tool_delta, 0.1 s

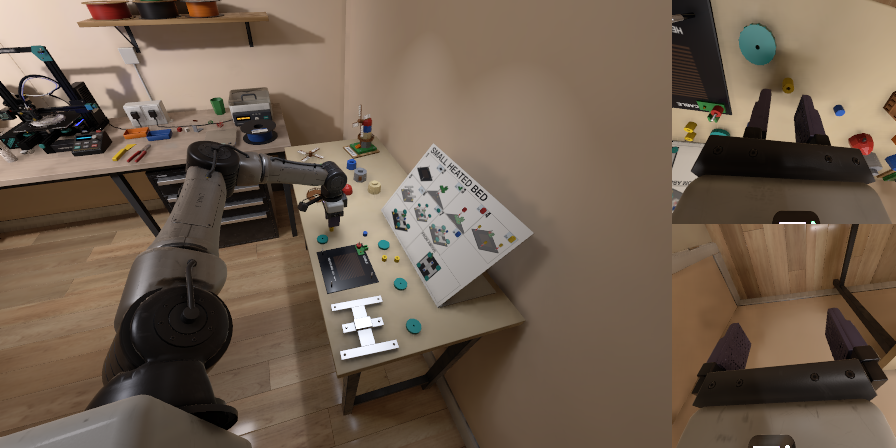R 218 525 -141, 0 100 0, -30 0 95, 94. L -13 603 633, 0 100 0, -26 0 97, 32. Base. Head 73 45. Camera 1463, 0 70 71, 100 0 0

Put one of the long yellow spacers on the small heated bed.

R500499500500500500500 L504505512500500500500 B500500500
